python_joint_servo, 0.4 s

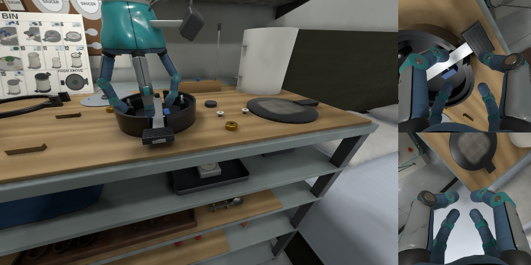R joints 137 77 -110 110 119 -79 122, 428 -268 283, 21 1 -98, 33 -94 6, 26, tips 0 -20 123, 20 0 124, 0 20 123, -20 0 123. L joints 107 43 -96 111 -80 70 -72, 404 90 81, 6 2 -100, -92 -38 -6, 54, tips 0 34 123, 36 0 124, 0 -33 123, -38 0 124. Torso joints 409. Base. Head 0 32. Camera 167 0 164, 85 0 -52, 0 -100 0
right.servo_j([2.389, 1.338, -1.926, 1.928, 2.072, -1.377, 2.129])
right.gripper.move(0.026)
right.move_thumb(0.000, -0.020, 0.123)
right.move_index(0.020, 0.000, 0.124)
right.move_middle(0.000, 0.020, 0.123)
right.move_ring(-0.020, 0.000, 0.123)
left.servo_j([1.862, 0.745, -1.667, 1.929, -1.388, 1.217, -1.253])
left.gripper.move(0.054)
left.move_thumb(0.000, 0.034, 0.123)
left.move_index(0.036, 0.000, 0.124)
left.move_middle(0.000, -0.033, 0.123)
left.move_ring(-0.038, 0.000, 0.124)
torso.move(0.409)
base.move(0.000, 0.000, 0.000)
head.move(0.000, 0.550)

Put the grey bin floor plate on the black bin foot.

right.servo_j([2.388, 1.337, -1.927, 1.929, 2.072, -1.376, 2.130])
left.servo_j([1.819, 0.902, -1.672, 1.782, -1.322, 1.272, -1.327])
left.move_index(0.035, 0.000, 0.124)
left.move_middle(0.000, -0.033, 0.124)
left.move_ring(-0.035, 0.000, 0.124)
